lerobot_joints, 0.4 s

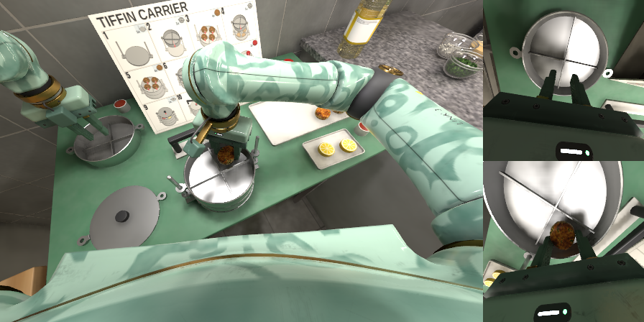R joints 86 10 -79 111 126 -129 -14, 373 15 76, 0 0 -100, 36 93 0, 44. L joints 113 69 -109 107 123 -99 88, 465 377 74, 0 0 -100, 37 -93 0, 29. Torso joints 271. Base. Camera 158 -5 436, 46 -4 -89, -8 -100 0
{"right_j1.pos": 85.5, "right_j2.pos": 10.0, "right_j3.pos": -78.9, "right_j4.pos": 111.3, "right_j5.pos": 125.9, "right_j6.pos": -129.2, "right_j7.pos": -13.5, "right_grip.pos": 40, "left_j1.pos": 113.3, "left_j2.pos": 69.4, "left_j3.pos": -109.1, "left_j4.pos": 106.9, "left_j5.pos": 122.8, "left_j6.pos": -98.7, "left_j7.pos": 88.4, "left_grip.pos": 26, "t1.pos": 271.4, "forward.pos": 0.0, "left.pos": 0.0, "turn_left.pos": 0.0}

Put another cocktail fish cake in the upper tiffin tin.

{"right_j1.pos": 83.5, "right_j2.pos": 9.8, "right_j3.pos": -78.6, "right_j4.pos": 111.4, "right_j5.pos": 124.2, "right_j6.pos": -130.5, "right_j7.pos": -13.1, "right_grip.pos": 53, "left_j1.pos": 113.5, "left_j2.pos": 69.5, "left_j3.pos": -109.1, "left_j4.pos": 107.0, "left_j5.pos": 122.9, "left_j6.pos": -98.8, "left_j7.pos": 88.5, "left_grip.pos": 26, "t1.pos": 270.7, "forward.pos": 0.0, "left.pos": 0.0, "turn_left.pos": 0.0}
